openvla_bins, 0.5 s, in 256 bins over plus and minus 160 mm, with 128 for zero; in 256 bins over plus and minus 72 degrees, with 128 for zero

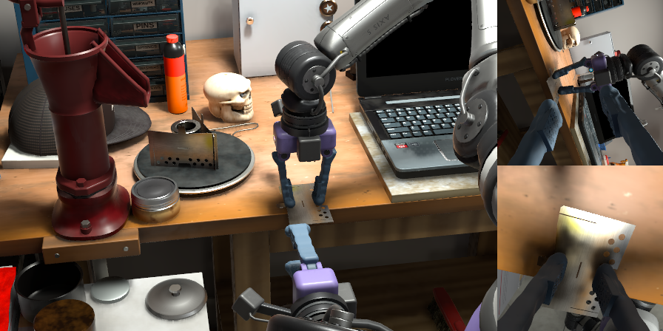R 85 45 1265, 2 86 51, 99 -9 9, 28. L 63 109 1031, -13 -50 86, -3 -86 -51, 40. Camera 701, -3 -86 -51

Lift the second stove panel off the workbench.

130 126 108 128 128 128 204 128 128 128 128 128 128 102
